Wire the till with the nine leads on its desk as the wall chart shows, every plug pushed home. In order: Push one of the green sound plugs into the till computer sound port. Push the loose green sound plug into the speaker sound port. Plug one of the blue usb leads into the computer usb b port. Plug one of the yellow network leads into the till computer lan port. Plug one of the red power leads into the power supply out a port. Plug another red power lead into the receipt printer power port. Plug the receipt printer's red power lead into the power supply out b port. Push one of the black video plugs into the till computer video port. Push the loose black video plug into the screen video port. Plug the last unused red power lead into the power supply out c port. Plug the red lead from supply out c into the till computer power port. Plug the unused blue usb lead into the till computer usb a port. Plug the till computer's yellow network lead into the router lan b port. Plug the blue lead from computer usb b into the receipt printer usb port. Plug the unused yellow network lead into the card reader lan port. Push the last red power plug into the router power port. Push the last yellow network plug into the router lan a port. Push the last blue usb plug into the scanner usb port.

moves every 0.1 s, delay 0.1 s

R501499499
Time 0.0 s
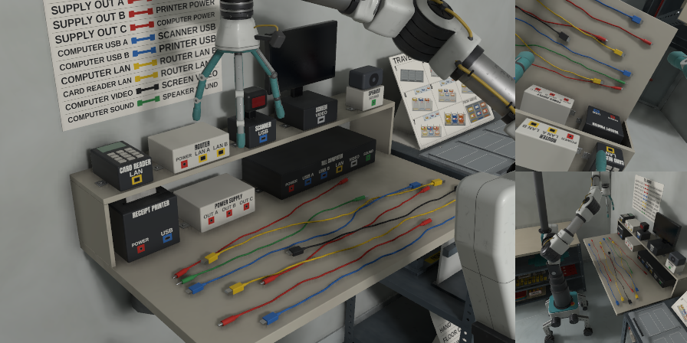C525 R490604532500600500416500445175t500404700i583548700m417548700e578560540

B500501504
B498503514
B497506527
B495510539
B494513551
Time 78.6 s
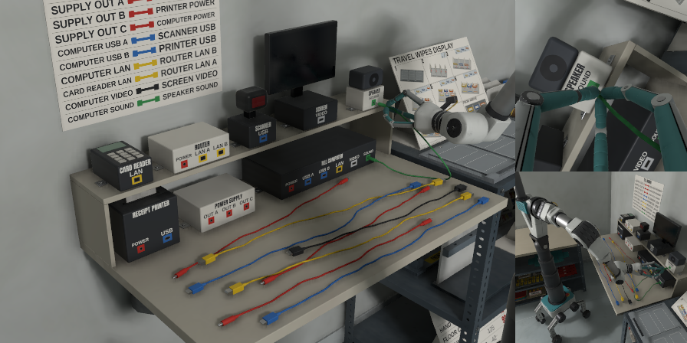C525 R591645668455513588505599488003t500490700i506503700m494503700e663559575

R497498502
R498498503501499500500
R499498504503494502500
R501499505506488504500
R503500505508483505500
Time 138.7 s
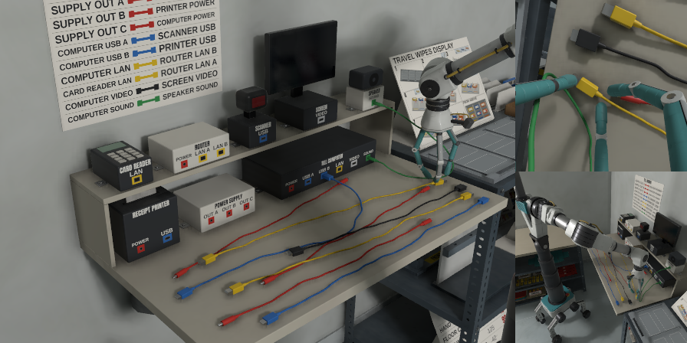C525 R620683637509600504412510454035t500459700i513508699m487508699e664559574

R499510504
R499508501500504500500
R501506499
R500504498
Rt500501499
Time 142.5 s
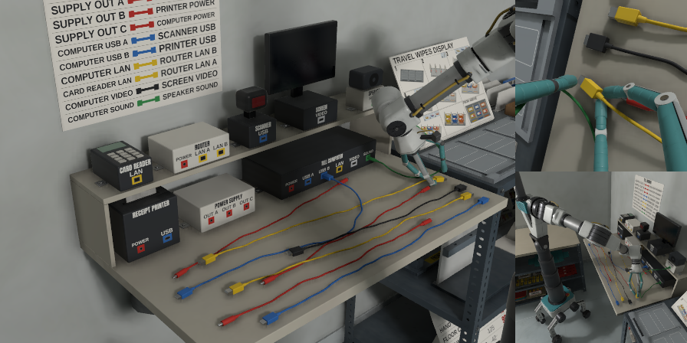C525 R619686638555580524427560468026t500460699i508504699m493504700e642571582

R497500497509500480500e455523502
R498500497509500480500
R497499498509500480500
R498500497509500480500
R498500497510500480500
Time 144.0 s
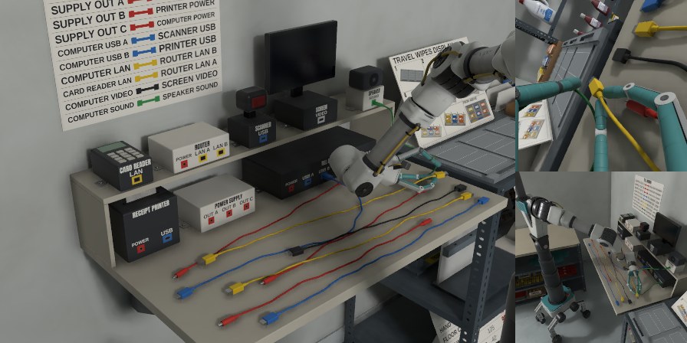C525 R619684638587531538472595487023t500464701i508504699m493504700e609592579

Rt500508500
Rt500508500
Rt500508500
Rt500508500
Rt500509499
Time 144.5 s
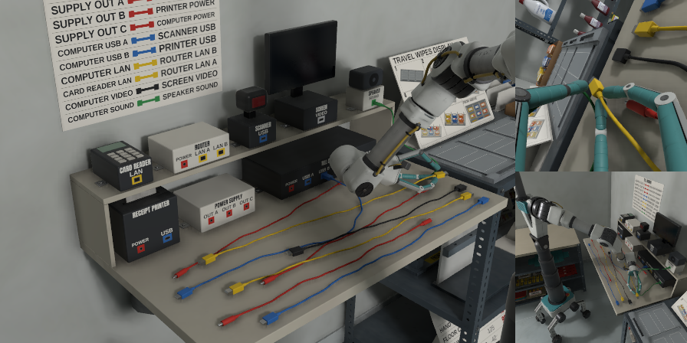C525 R619684638587531538472595487015t500476701i508504699m493504700e609592579

Rt500509499
Rt500509499
hold
Rt500505499
Rt500505499i498499500
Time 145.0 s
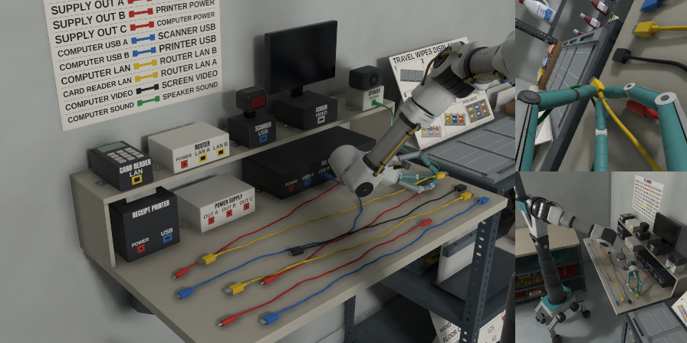C525 R619684638587531538472595487008t500488700i508505700m492505700e609592579

Rt500509499i494496500m504497499
Rt500508499i495496500m507495499
Rt500508498i494494499
Ri492494497m509495497
Rt500502498i491494496m510495496
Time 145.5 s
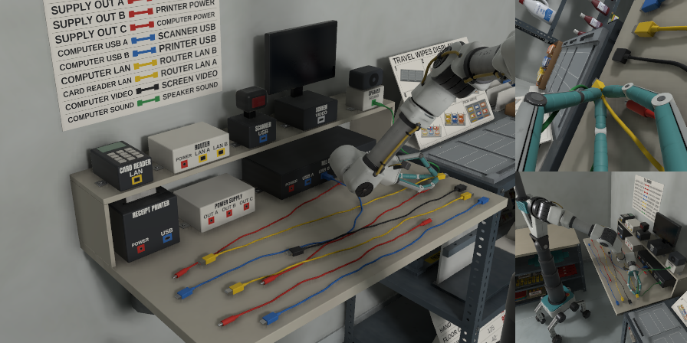C525 R619684638587531538472595487003t500494699i508504701m493503701e609592579

Rt500499498i491495496m509496496
hold
hold
Rt500499502i496502498m503503499
Rt500502502i495505498m504504499
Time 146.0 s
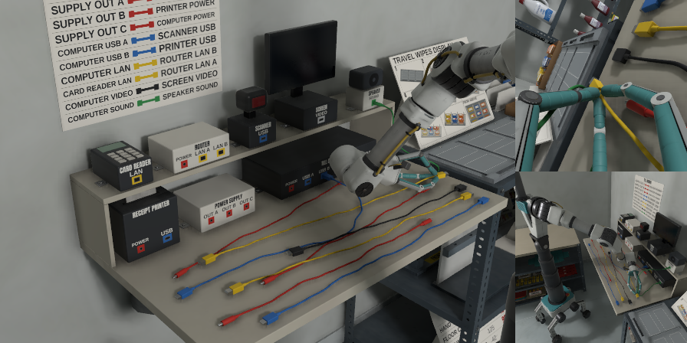C525 R619684638587531538472595487003t500491698i508502701m493502700e609592579

Rt500504502i494506498m505505498
Rt500502501i492503497m507503497
Rt500499500i490499497m508499497
Rt500496499i490493496m510495497
R501496498
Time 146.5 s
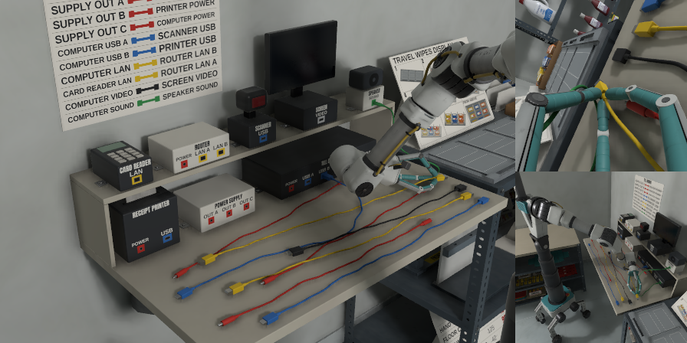C525 R619684638587531538472595487006t500492700i507507700m492506700e609592579

R500489497
R497482495
R492478491
R488479488
R487483487
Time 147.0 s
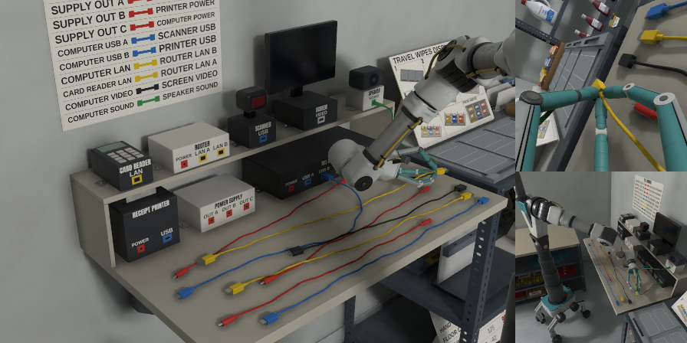C525 R617678636587531538472595487005t500490699i508505700m493504700e611589580

R489489489
R494494492
hold
R500498498
hold
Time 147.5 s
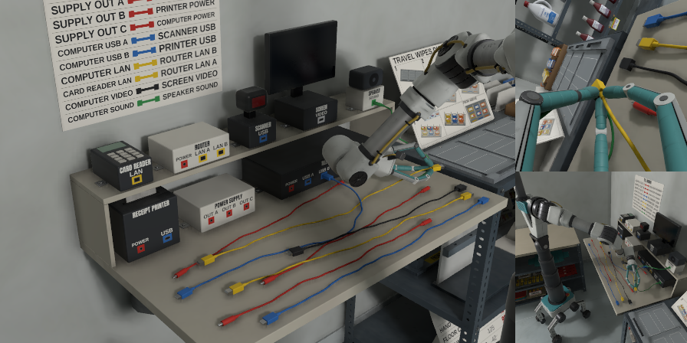C525 R613675633587531538472595487005t500490699i508505700m493504700e611587581

hold
R498497495500495500500
R497494493500490500500
R495492489500484499500
R495490488500480499500
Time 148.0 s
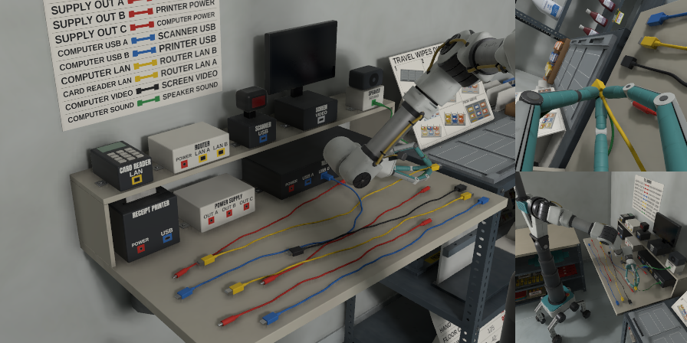C525 R612674632583531547473595484005t500490699i508505700m493504700e615585582

R494490487500477498500e519490503
R494490487500477499500e519489503
R494490487500477499500
R493491488500477499500
R494490488500477498500
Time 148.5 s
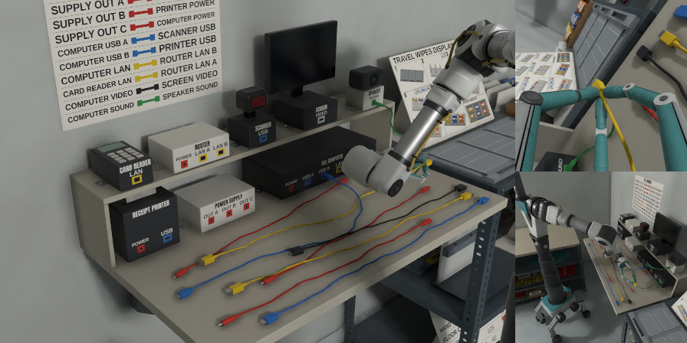C525 R608670629564530570481595476005t500490699i508505700m493504700e622581583

R494491488500477498500
R494491489500476498500e528497498
R493493491500476499500e529498497
R492495493500476499500e528499496
R489498496501476499500e523497497
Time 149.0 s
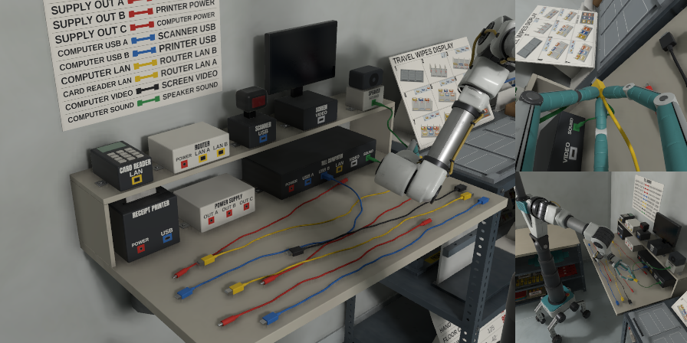C525 R603667627536529589493596471005t500490699i508504700m493504700e633578582

R486502498501476498500e520498497
R485505501501476499500e517498497
R484507502501476499500e516497497
R484507503501476499500e516496497
R484507503501476499500e516495497
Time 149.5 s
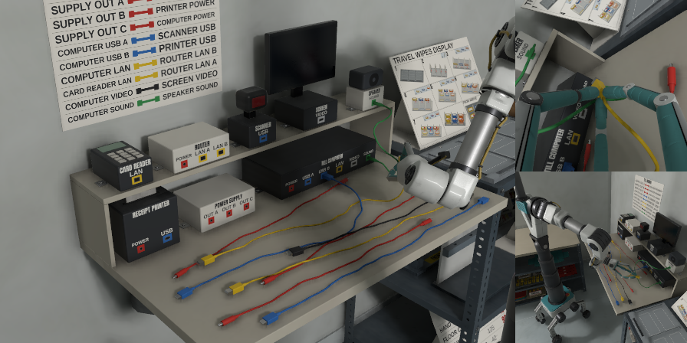C525 R593670628499528596507596472005t500490699i508504700m493504700e643577581

R484507503501476499500
R484507504501476499500
R483507504501476499500
R483507505501476499500
R483507505501476499500
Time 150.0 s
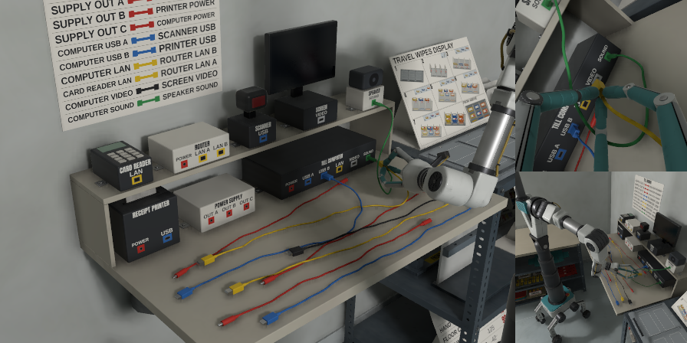C525 R583673630466526590517596479005t500490699i508504700m493504700e648575580

R484507505500477499500
R484508506500478499500
R483512510500482499500
R482515514500487499500
R482517515500492499500
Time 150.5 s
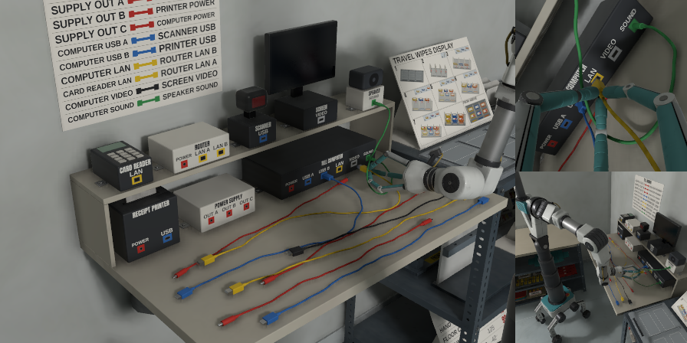C525 R574679633441526576524596486005t500490699i508504700m493504700e648575580

R484515514
R490510509
hold
R499500499500500500500
R500498498
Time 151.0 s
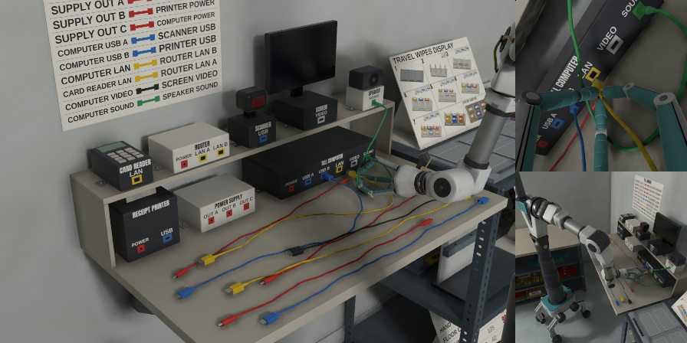C525 R569683637438526574525596487005t500490699i508504700m494504700e644579580

hold
R499498499
R496497504499501501500
R492496509498501502500
R490496511498501502500
R492497508498501501500
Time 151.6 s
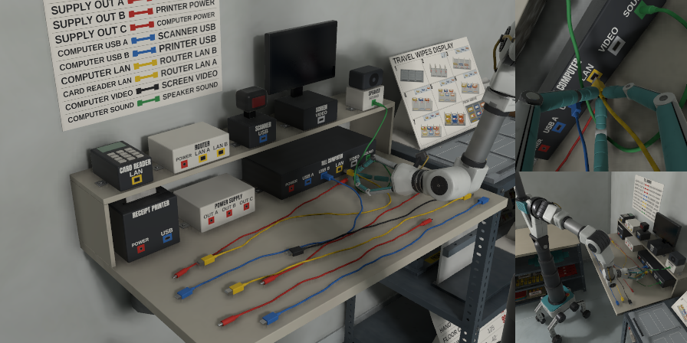C525 R567683640439527574523596484005t500490699i508504700m494504700e643579580

R496498504
hold
hold
R500498499
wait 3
R499499499
R498499500
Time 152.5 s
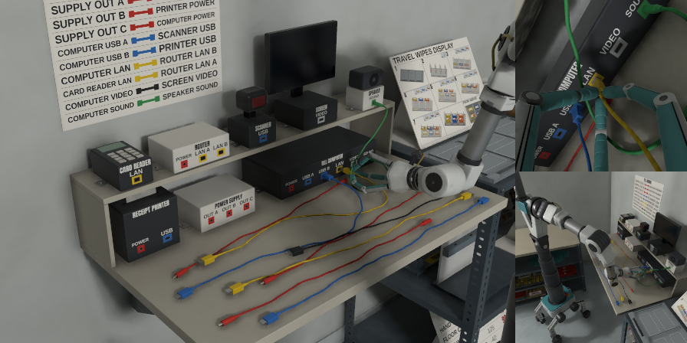C525 R566683641439528574523596483005t500490699i508504700m494504700e643579580

R497500500
R498499500
R498499500
R498499501
R497500502
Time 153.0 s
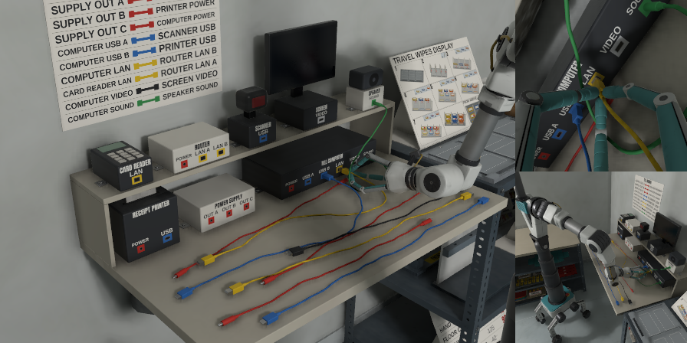C525 R565683642439528574523596483005t500490699i508504700m494504700e642579580

R498500503501500501500
R498502503502500507500
R498503503504501512500t500501500i497499500m501499500
R498502502503500511500i495498499
Ri493497499
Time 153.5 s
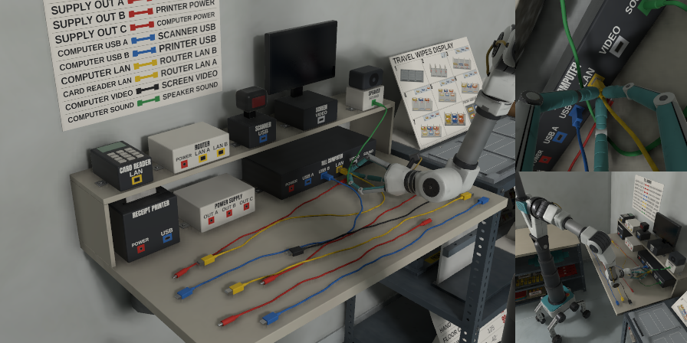C525 R564684643438522575517597485005t500491699i508504700m493504700e639583580

R498497501501500503500i491496498
Ri490497497
Ri490497496
R498498500i499500499m502501499
Ri496498497m510499496
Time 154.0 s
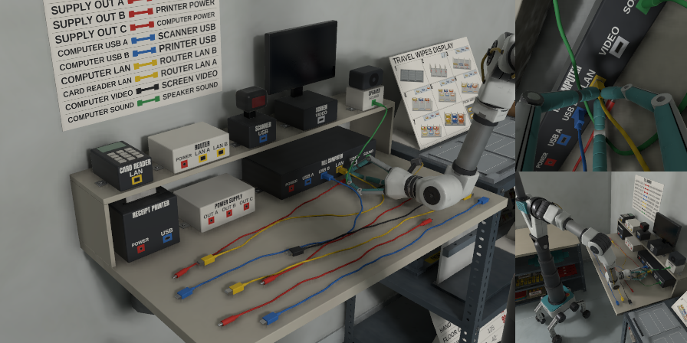C525 R564684644436517575511598486004t500491699i505503700m490503701e638586580

Rm514499495
Ri493496496m514499495
Ri489495495m514500495
Rt500501500i488496495m514499495
Ri487498496
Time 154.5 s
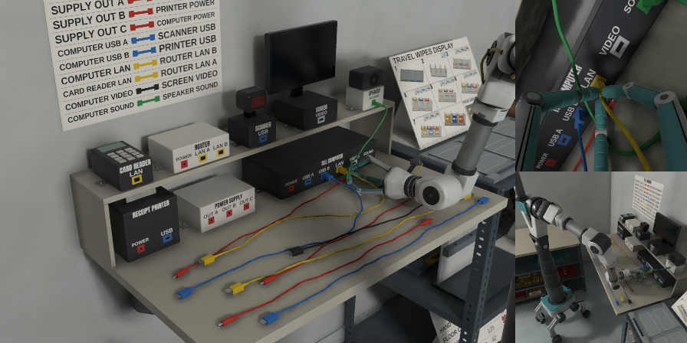C525 R563684644436517575511598487004t500491700i508503699m494503699e638586580

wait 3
R499499501i493498499m504497499
R497500503i488497498m506495498
R496499504i484496496m509493497
R494498505i480495494m513493495
R493497506t500502499i478494492m517492494
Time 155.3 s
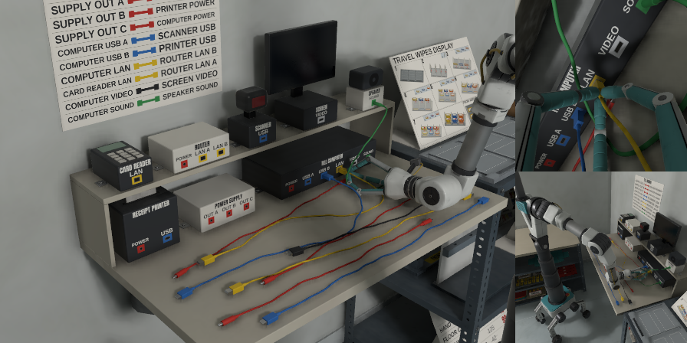C525 R563684644436517575511598487003t500491700i506502699m493502699e637586580

R492497507i476494490m521492492
R491497508
R491497509
R493498506t500501500i497500499m505500499
R493497506t500502501i495500498m508501498
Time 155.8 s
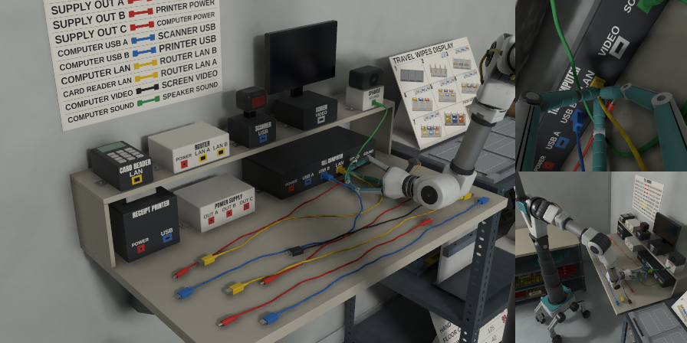C525 R563685645436518575511598486002t500491699i506502699m493501699e637587580

Ri492500497m512501497
Ri489499496m515500495
Rt500499502i485496495m519497494
Rt500496502i482494493m522495492
R495499504t500494502i479492492m525493491
R497499502
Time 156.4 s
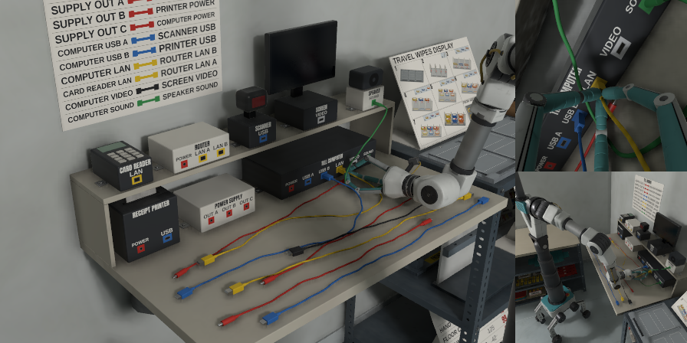C525 R562684645436517575511599487002t500493699i506504699m494504699e637587580

R499499500
R500498499
R501498499t500500499i494499498m504499498
Ri491499496m507499496
R500498499i487498495m509498495
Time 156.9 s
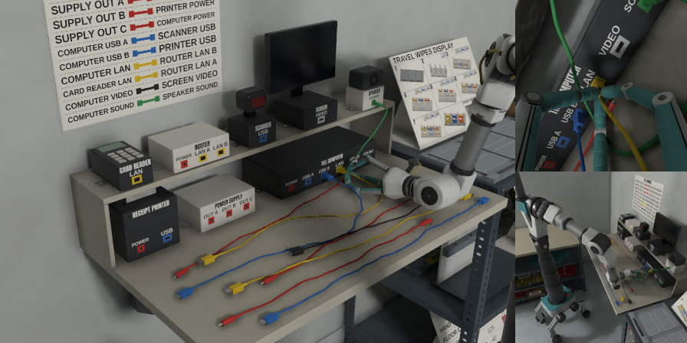C525 R563684645436517575511599487003t500491699i507502699m494502699e637587580

Rt500502500i484497493m513497494
Rt500503500i481496492m516496493
Rt500488500i493502495m504502495
Rt500485499i499504495m499505495
Rt500488497i504507496m494507496
Rt500482500i512506500m489508501
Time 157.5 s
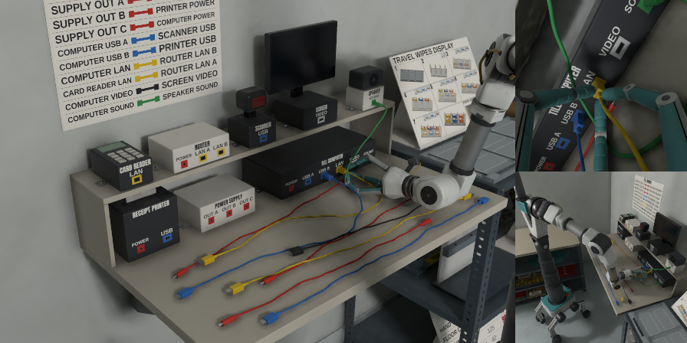C525 R562684645436517575511599487010t500481699i505505696m493504695e637587580

Rt500481501i516505504m488506505
Ri507500505m495502506
Rt500492501i499498503m498502504
hold
Rm499503502
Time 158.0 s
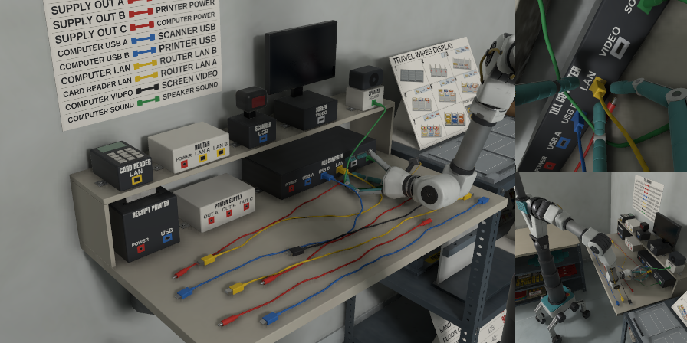C525 R563684645436517575511598486034t500462698i517509699m488505698e637586580

hold
Ri499500501
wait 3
R508491490
R516485480
R525481471
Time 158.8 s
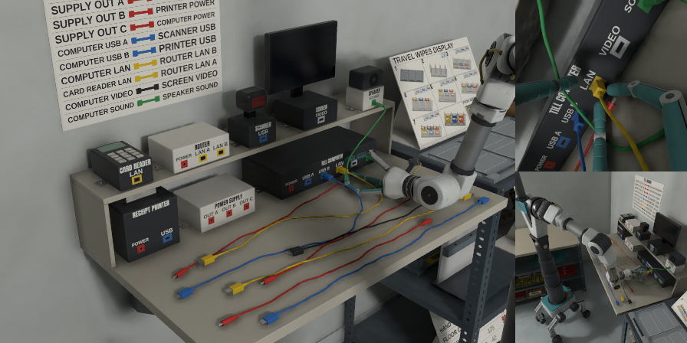C525 R563684644436517575511598486032t500461699i513507700m488505699e638586580

R528483467
R530486465500501500500
R529489465499502499500
R528491471495508496500
R524491480489515493500
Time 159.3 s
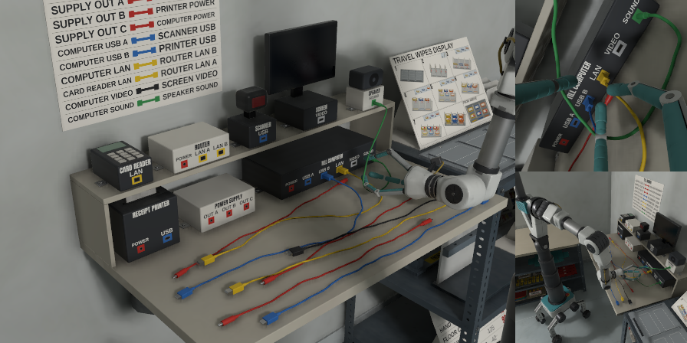C525 R576678629438519576512598485034t500460699i513507700m487507700e648577579

R520492488484522490500
R516492494480526489500
R515493497478528490500
R514493499476528492500
R515494499475528494500
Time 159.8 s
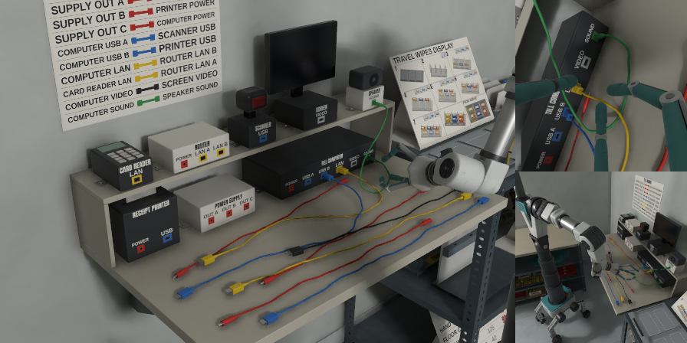C525 R586677626468544584515590458034t500460699i513507700m487508700e655568578

R516494500474528496500
R517495501474529498500
R517495502474529500500
R517495502474529502500
R518495503475529504500
